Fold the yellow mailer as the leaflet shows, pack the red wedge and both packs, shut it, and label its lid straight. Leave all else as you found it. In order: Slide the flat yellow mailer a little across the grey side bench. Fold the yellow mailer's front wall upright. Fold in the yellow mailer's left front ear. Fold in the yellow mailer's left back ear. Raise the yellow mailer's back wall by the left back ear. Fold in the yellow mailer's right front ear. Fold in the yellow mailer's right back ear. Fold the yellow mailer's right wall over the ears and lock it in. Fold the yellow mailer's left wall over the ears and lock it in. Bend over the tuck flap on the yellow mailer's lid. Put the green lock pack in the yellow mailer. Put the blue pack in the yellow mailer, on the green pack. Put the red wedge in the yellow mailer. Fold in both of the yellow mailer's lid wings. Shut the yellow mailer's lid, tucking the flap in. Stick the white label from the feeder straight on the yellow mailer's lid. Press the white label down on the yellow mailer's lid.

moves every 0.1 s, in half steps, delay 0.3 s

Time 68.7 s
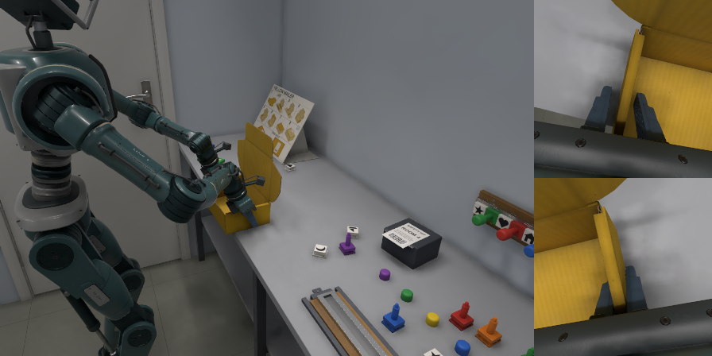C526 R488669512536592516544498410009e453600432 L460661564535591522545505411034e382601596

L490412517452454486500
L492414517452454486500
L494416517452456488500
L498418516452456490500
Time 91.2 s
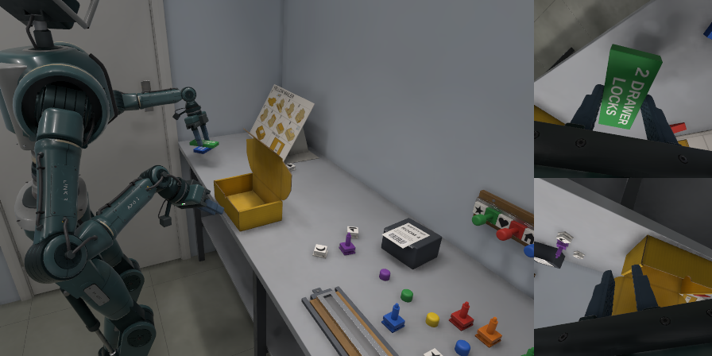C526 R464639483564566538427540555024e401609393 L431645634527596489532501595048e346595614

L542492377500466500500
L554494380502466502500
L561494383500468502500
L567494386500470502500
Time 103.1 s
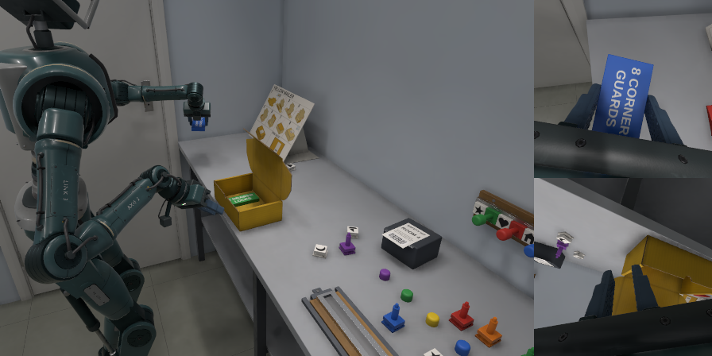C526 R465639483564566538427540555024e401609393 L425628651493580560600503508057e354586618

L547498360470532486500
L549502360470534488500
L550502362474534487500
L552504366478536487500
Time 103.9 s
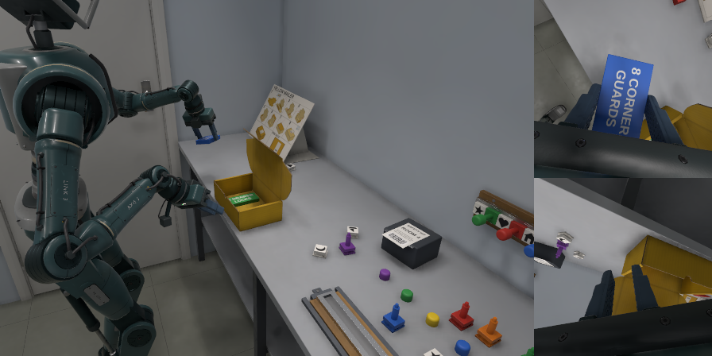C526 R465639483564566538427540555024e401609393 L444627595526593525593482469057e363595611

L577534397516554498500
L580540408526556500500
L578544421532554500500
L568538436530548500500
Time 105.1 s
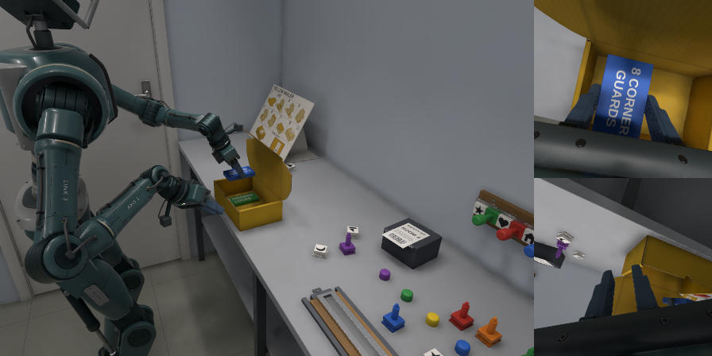C526 R465639483564566538427540555024e401609393 L476641552542588521544500410057e395597587

L504536501
L505558503
L505568503
L504568501
L502560502
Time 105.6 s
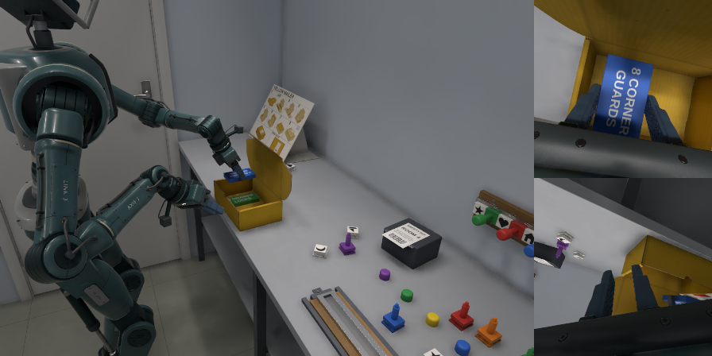C526 R465639483564566538427540555024e401609393 L477645552542588521544500410057e395598586

L500550500
L500538500
L500526500500500500514
hold
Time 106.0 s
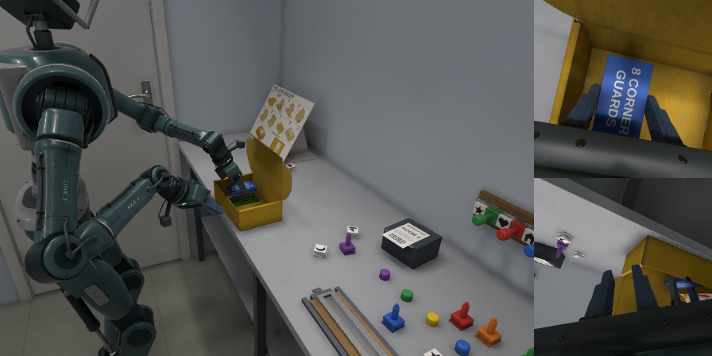C526 R465639483564566538427540555024e401609393 L478658553542589521544500410057e393602583

hold
hold
hold
hold
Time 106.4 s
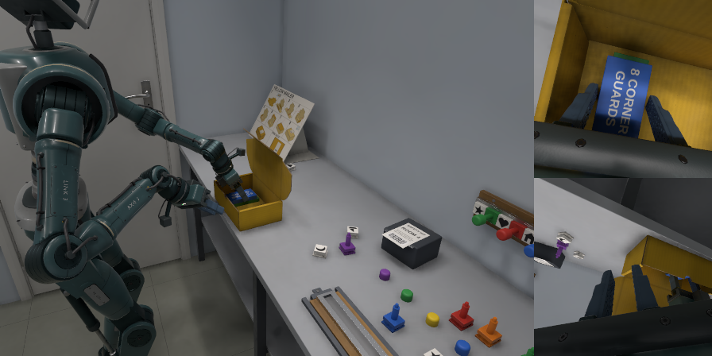C526 R465639483564566538427540555024e401609393 L478664553542588521544500410068e393603581

L500474500
L500446500
L498420498
L494412497500498500497
L492424499500480500500
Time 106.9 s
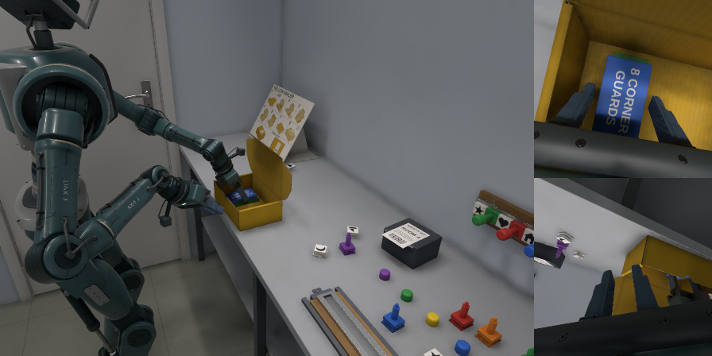C526 R465639483564566538427540555024e401609393 L478662552542588521544500410071e393603582

L489450506500460500497
L483480523500446500497
L474500548500438500500
L459510580502436500500
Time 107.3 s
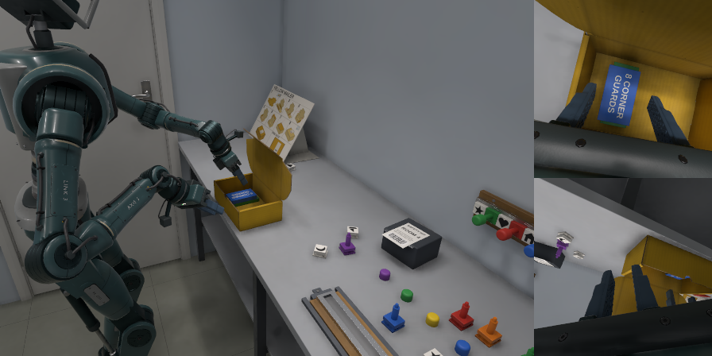C526 R464639483564566538427540555024e401609393 L476646552541588523549500413068e395598585

L447508602502438500500
L441504615500442500500
L439502617500446502500
L441502615500448502500
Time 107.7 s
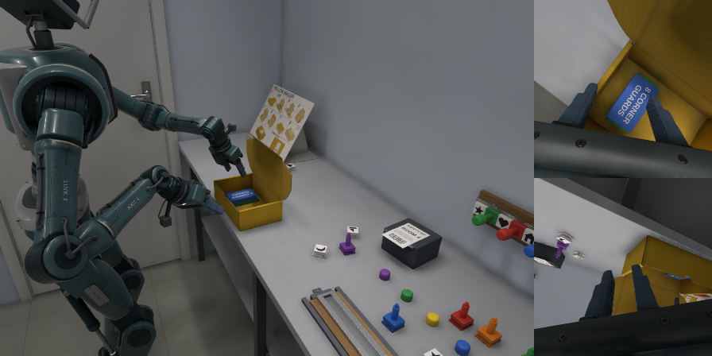C526 R465639483564566538427539555024e401609393 L471644562528588537580500440065e395600584

L441502615500450500500
L439500615500450500500
L439500615500452500500
L441500613500452500500
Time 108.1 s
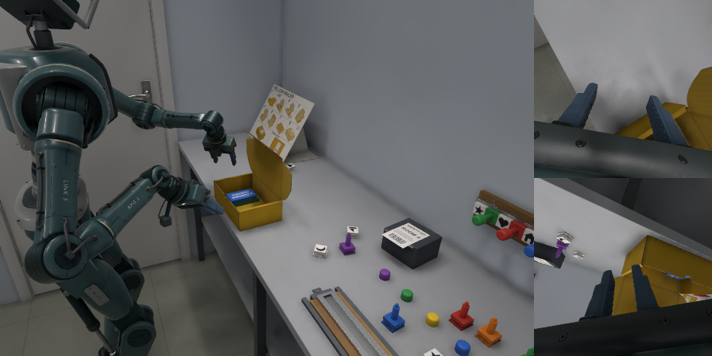C526 R465639483564566538426540555024e401609393 L459645586511588545597500477065e386601593

L439500613502452502500
L439500611500452502500
L442500609500452500500
L452500593500458500500
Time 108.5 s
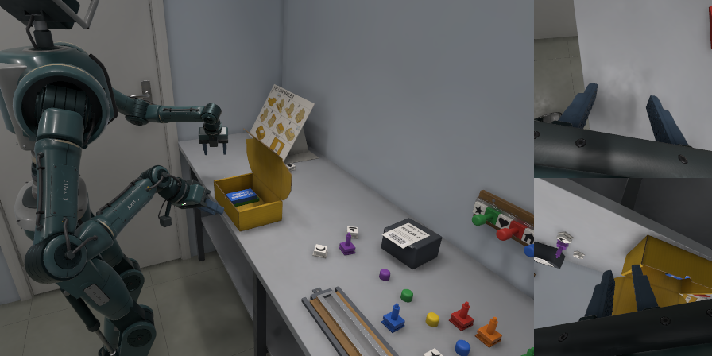C526 R465639483564566538426540555024e401609393 L446645610495589546599500512065e376600601

L463500572500468500500
L479500539500484500500
L492498515
hold
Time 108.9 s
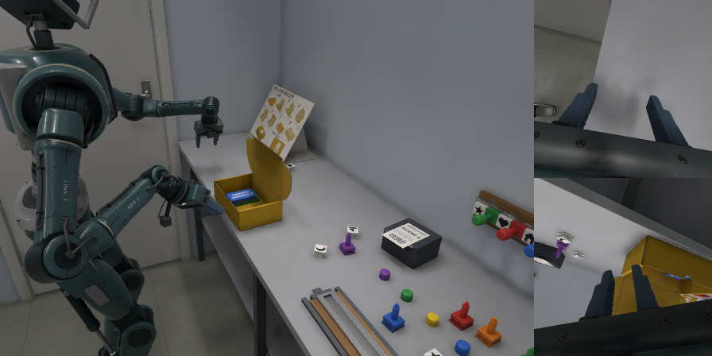C526 R464639483564566538427540555024e401609393 L434645632479588542590500544065e371597607

L500500500502500500500
hold
hold
B501500499
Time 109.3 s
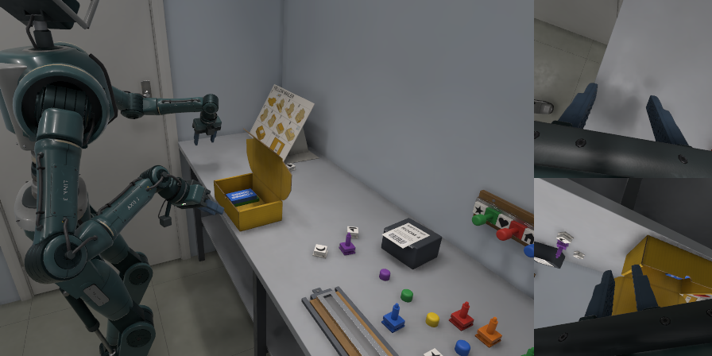C526 R465639483564566538427540555024e401609393 L431644638476589540586500551065e370596608

B508503494
B521508483
R502502502 B536513472
L504504501 B548517462
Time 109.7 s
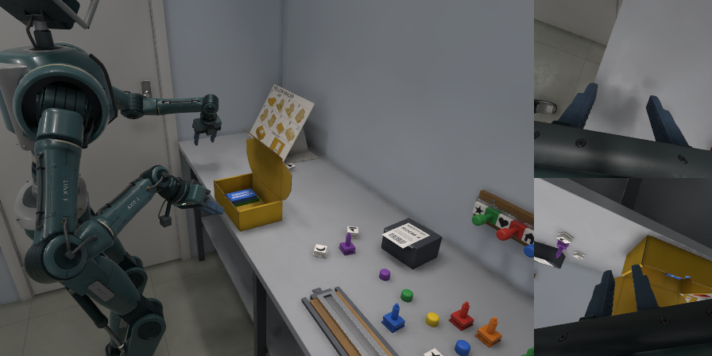C526 R465639483564566538427540555024e401609393 L431644638477588541586500551065e370596608

B554520457
B555520456
B551518460
B542515466
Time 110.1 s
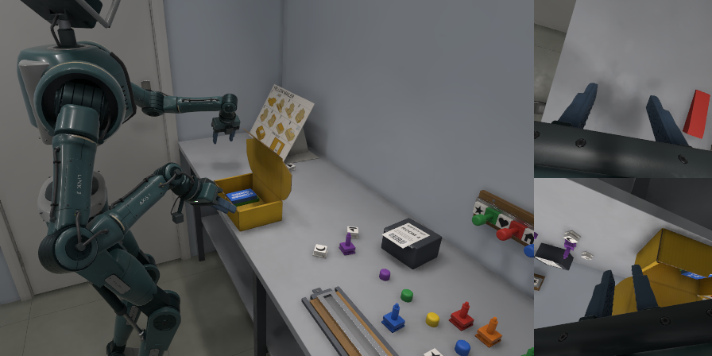C526 R475639485567566532432540561024e404609400 L456644642480588543590500543065e388596616

B529511476
L496498499500500500500 B514506488
hold
L498498498
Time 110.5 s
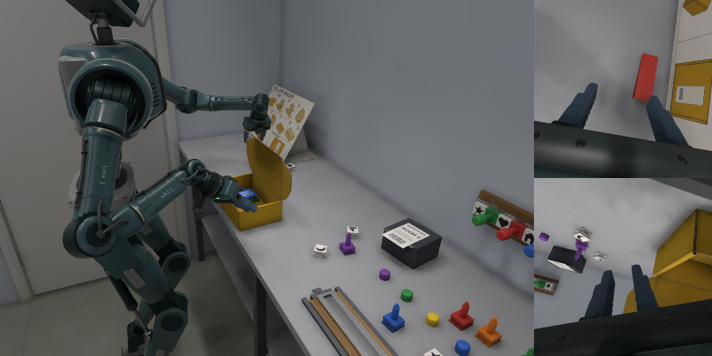C526 R490640487570567524439539569024e409609410 L488645645485588544595500533065e419596627

hold
hold
hold
hold
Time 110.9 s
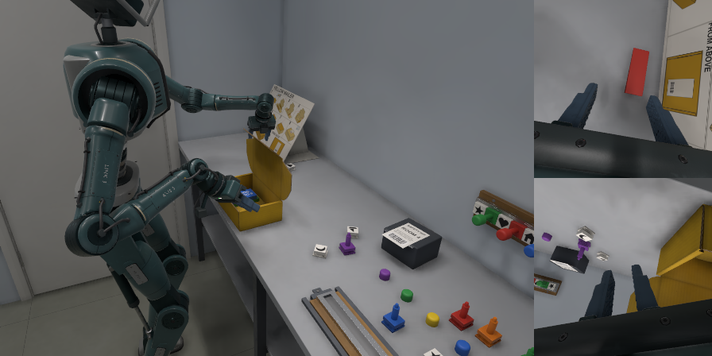C526 R490639487571566524440540569024e410609412 L490644645485588545595500532065e424596629

L507518509
L515538520
L522556527
L524562531
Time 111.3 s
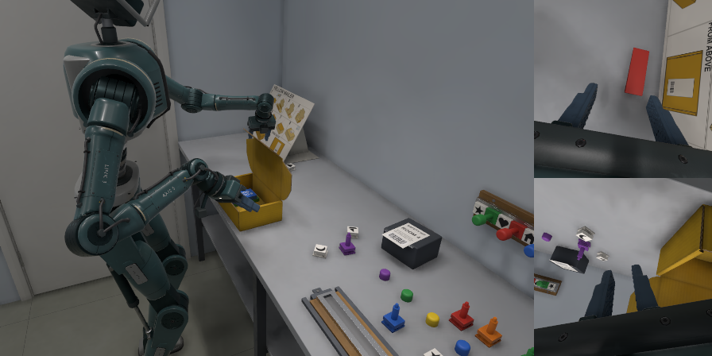C526 R491639487571566524440540569024e410609412 L490645645485588545595500532065e424596629

L518560530
L510554527
L501548524
L497542523
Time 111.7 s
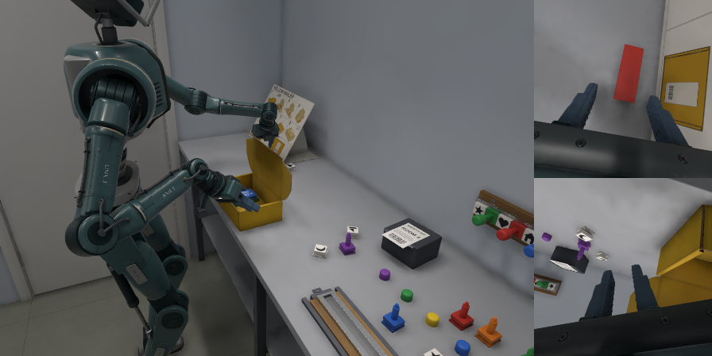C526 R491639487571566524440540569024e410609412 L495656651485588544595500532065e428597625

L496534517
L496524513
L497514506
hold
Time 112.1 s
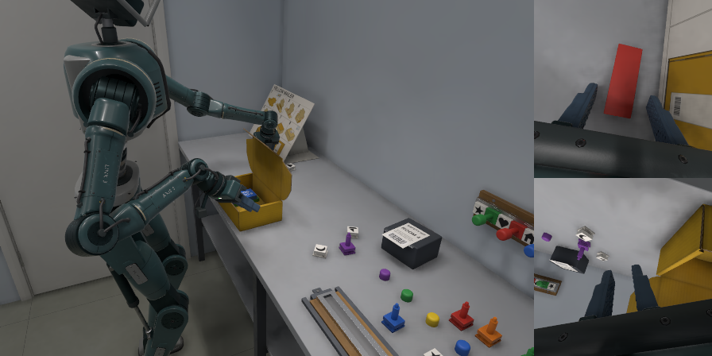C526 R491639487571566524440540569024e410609412 L495666656485588544595500532065e432597621

hold
L500500500500500500495
L500500500
hold
L502498500500500500495
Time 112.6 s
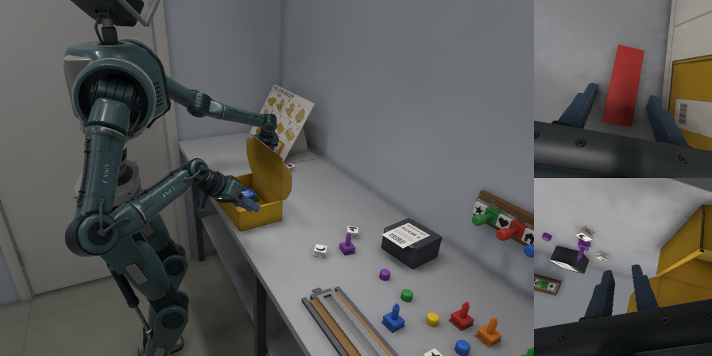C526 R491639487571566524440540569024e410609412 L494669657485588545595500531065e432598620

hold
L500500500500500500495
hold
L500500500500500500495
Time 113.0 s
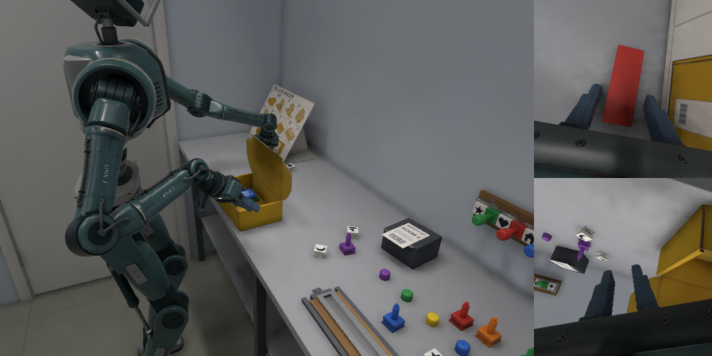C526 R491639487571566524440540569024e410609412 L494669657485588545595500532055e432598620

hold
L500500500500500500495
hold
L500500500500500500495
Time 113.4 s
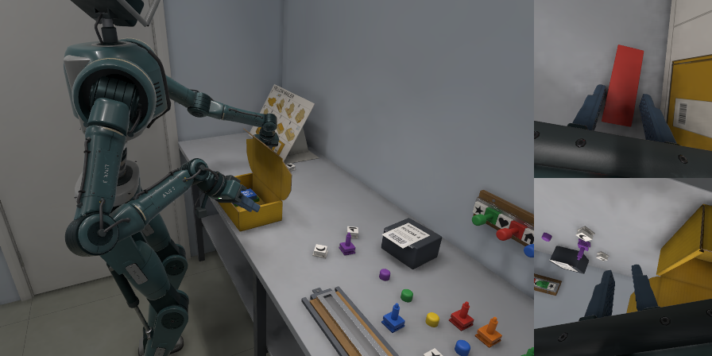C526 R491639487571566524440540569024e410609412 L494669657485588545595500532045e432598620

hold
L500500500500500500495
hold
hold
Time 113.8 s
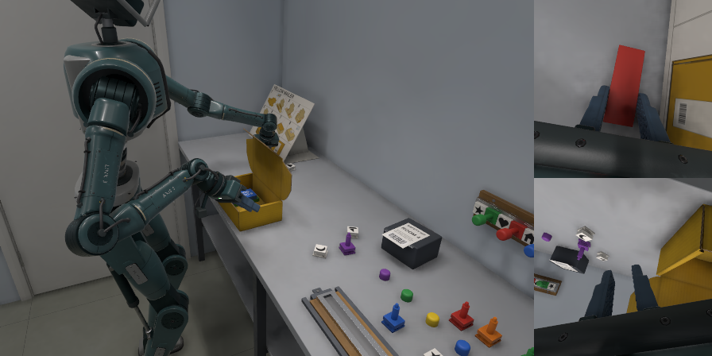C526 R491639487571566524440540569024e410609412 L494669657485588545595500532036e432598620

hold
L500500500500500500505
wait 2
L499478494
L497452490
L492430485
L479422481
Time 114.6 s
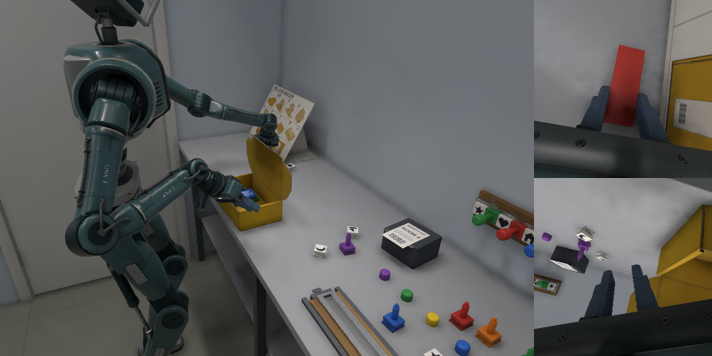C526 R491639487571566524440540569024e410609412 L494668657485588545595500532035e432598620

L448430473
L417448469
L409468472
L422482476
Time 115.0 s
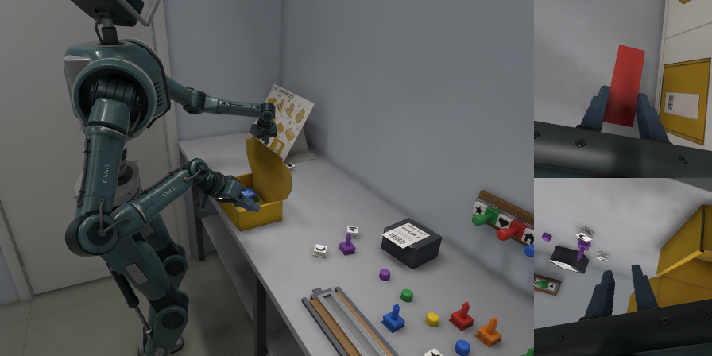C526 R491639487571566524440539569024e410609412 L491654653486588545595500531035e427597626

L456492486
hold
hold
L500502500
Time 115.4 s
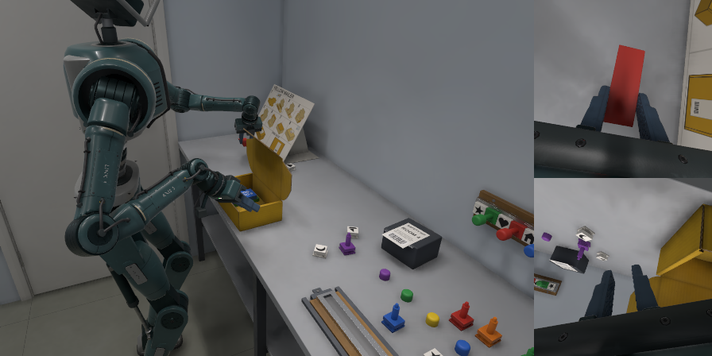C526 R491639487571566524440540569024e410609412 L475647648486588545595500531035e410598635

B499499501
B493495504
B482487509
B470479515
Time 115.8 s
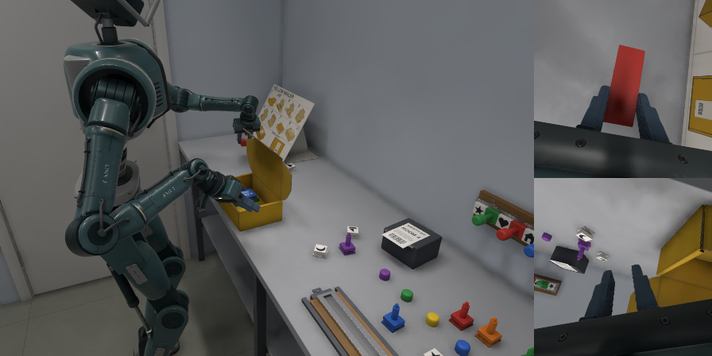C526 R491639487571566524440540569024e410609412 L474647647485588545595500532035e409598636

B462472519
B458469521
B459470521
B465475518
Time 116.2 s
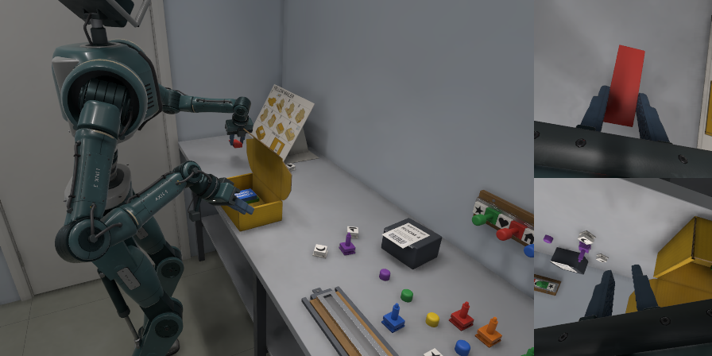C526 R485640483570567526438540567024e407610407 L463648642483588544594500535035e401598631

B476483513
B489492506
hold
hold
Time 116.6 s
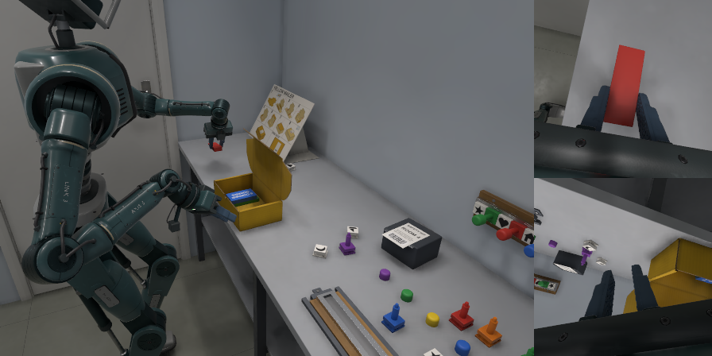C526 R473639473569566530434540564024e400609392 L443647631482588543592500540035e381598615

hold
hold
hold
hold
